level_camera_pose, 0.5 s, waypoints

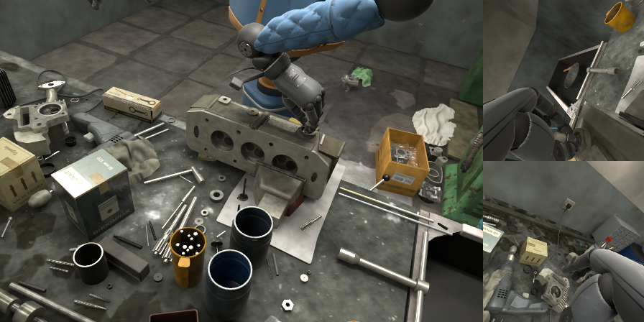R -236 281 800, 0 100 0, -87 0 -49, 96, tips 17 -13 122, 29 106 124, 6 107 125, -18 107 121. L 199 466 654, 43 89 15, -68 21 70, 1, tips 17 -35 122, 25 -60 125, 6 -45 63, -14 -43 56. Camera 647, 6 68 73, 100 -9 0
R441570450500600500413500451096t500500500i500500500m500500500r500500500 L550616414543589515432521570001t500500500i500500500m500500500r500500500

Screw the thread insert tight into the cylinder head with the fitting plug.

L549616414541589518428520566005t500503500i500497500
